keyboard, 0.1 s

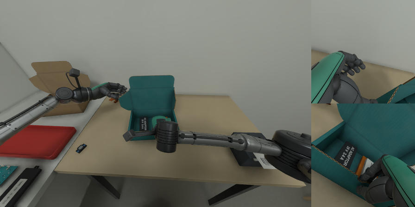R 5 405 279, -1 99 14, -6 -14 99, 0, tips 15 39 124, 21 51 126, 5 51 125, -13 52 122, -27 54 109. L -165 291 435, 91 41 5, 5 0 -100, 70, tips 17 -2 124, 22 -87 125, 4 -87 125, -12 -88 121, -27 -88 110. Base. Head 0 29. Camera 453, 0 63 77, 100 0 0

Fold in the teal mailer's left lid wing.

L> d6 r2 s7 l1 x1
